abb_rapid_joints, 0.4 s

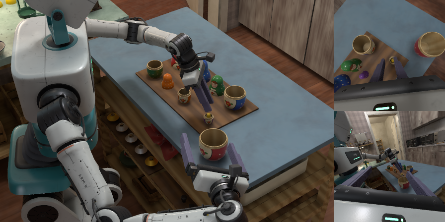R joints 29 55 3 72 -41 107 -48, 428 -340 280, 2 100 -7, 92 -5 -39, 128. L joints 63 23 -63 101 -128 92 42, 529 53 79, 35 -14 -93, -39 -92 0, 32. Torso joints 291. Camera 185 -1261 1214, 11 75 -65, 98 -17 -3
T_ROB_R: MoveAbsJ [28.8,55.2,2.8,71.8,-40.8,106.6,-47.6], vmax, fine, tool0;
T_ROB_R: g_MoveTo 128.0;
T_ROB_L: MoveAbsJ [62.8,23.5,-62.9,100.8,-128.2,92.4,42.0], vmax, fine, tool0;
T_ROB_L: g_MoveTo 32.3;
Set_torso [291.4];

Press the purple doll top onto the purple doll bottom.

T_ROB_L: MoveAbsJ [59.8,35.5,-58.9,107.2,-127.8,92.9,46.7], vmax, fine, tool0;
T_ROB_L: g_MoveTo 43.4;
